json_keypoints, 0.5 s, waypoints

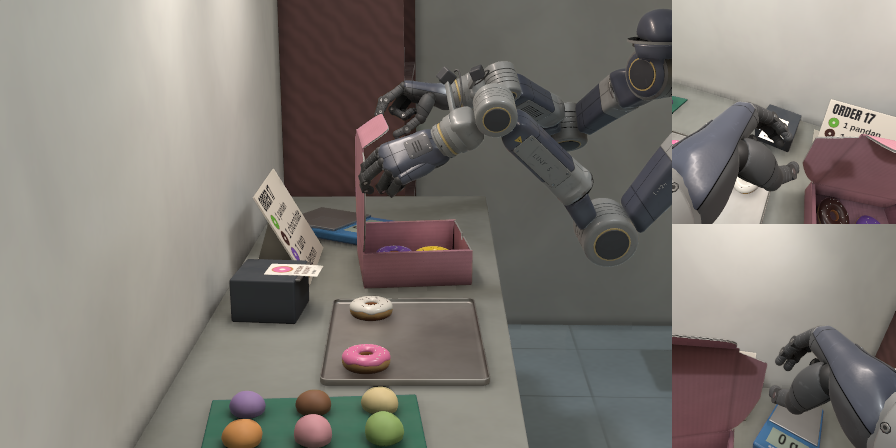R 612 -224 249, 67 22 -70, 72 -41 56, 28, tips 15 25 124, 24 68 125, 7 69 126, -10 40 66, -21 39 59. L 658 122 214, 33 -63 -70, -90 -43 -4, 28, tips 15 -25 124, 23 -68 125, 6 -68 126, -10 -40 66, -21 -39 60. Base. Camera 785 1883 618, -3 -97 -26, -100 4 -2
{"right": {"points": [531.4, -250.3, 333.9, 595.2, -213.6, 236.1, 629.6, -233.5, 262.8], "thumb": [14.8, 25.4, 124.1], "index": [23.5, 68.1, 125.3], "middle": [6.6, 68.6, 125.6], "ring": [-9.9, 40.0, 65.9], "little": [-21.4, 39.4, 59.1]}, "left": {"points": [618.1, 197.6, 298.8, 636.0, 111.7, 213.4, 679.5, 132.7, 215.1], "thumb": [15.2, -24.9, 124.0], "index": [23.3, -68.2, 124.9], "middle": [6.2, -68.3, 125.6], "ring": [-9.6, -39.9, 66.0], "little": [-20.7, -39.2, 59.6]}, "base": [0.0, 0.0, 0.000]}

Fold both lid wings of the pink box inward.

{"right": {"points": [576.6, -321.6, 321.5, 614.1, -254.2, 226.4, 654.5, -278.4, 237.5], "thumb": [14.6, 25.2, 124.2], "index": [24.2, 68.4, 125.8], "middle": [6.6, 68.5, 125.7], "ring": [-10.0, 39.9, 65.5], "little": [-21.2, 39.4, 59.1]}, "left": {"points": [639.7, 184.2, 298.9, 660.8, 98.8, 213.7, 703.0, 123.0, 213.8], "thumb": [15.2, -24.7, 124.0], "index": [23.3, -68.4, 124.9], "middle": [6.1, -68.6, 125.8], "ring": [-10.5, -40.0, 66.0], "little": [-21.0, -38.4, 59.3]}, "base": [0.0, 0.2, 0.000]}
